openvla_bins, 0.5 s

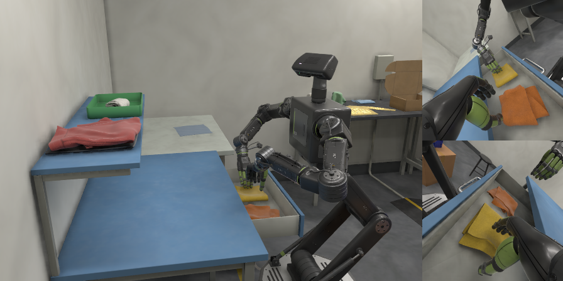R 195 220 1966, 2 95 32, 14 31 -94, 89, tips 15 -5 124, 21 99 125, 4 98 125, -13 99 122, -28 99 105. L 210 189 1604, -1 90 44, 14 44 -89, 46, tips 15 -16 124, 21 -78 125, 4 -77 126, -13 -78 121, -28 -80 110. Base. Camera 1574, -1 -95 -31

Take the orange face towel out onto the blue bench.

127 98 117 111 129 126 221 128 133 129 128 126 129 128 127 128 128 125 127 128 125 129 128 128 128 128 128 128 123 128 128 128 128 128 128 128 128 128 128 128 128 128 128 128 128 128 128
